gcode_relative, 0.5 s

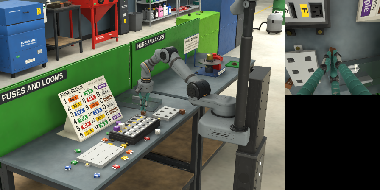R 657 -193 866, 10 -4 -99, 80 60 5, 10. Base. Camera -467 2002 1875, 43 -83 -35, -89 -46 0

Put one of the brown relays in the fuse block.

G91 G1 X-11.0 Y8.4 Z3.8 A-4.7 B-11.5 C0.2 S45.0
